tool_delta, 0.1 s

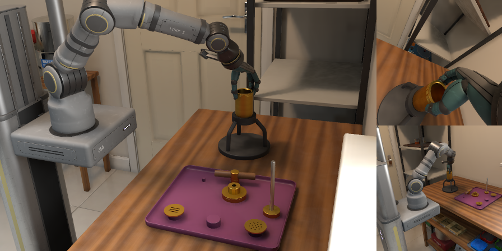R 142 453 1196, -1 100 -1, 83 1 56, 48, tips 11 8 104, 19 68 105, 4 69 105. Base. Camera 636, -2 42 91, 100 5 0

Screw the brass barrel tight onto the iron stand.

R500500501499500563486t504524497i499485498m500492498 B500500500
